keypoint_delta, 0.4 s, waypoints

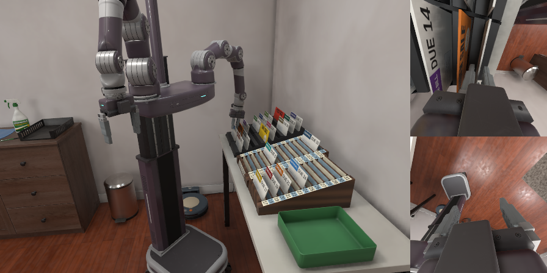R -280 277 750, 0 100 0, -64 0 -77, 94. L 172 581 1610, -18 98 -2, -98 -18 -7, 20. Base. Camera 671, -2 37 93, 100 5 0

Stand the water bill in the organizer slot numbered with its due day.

R500500500500500500500500500 L500500500520503502481496499 B500499500
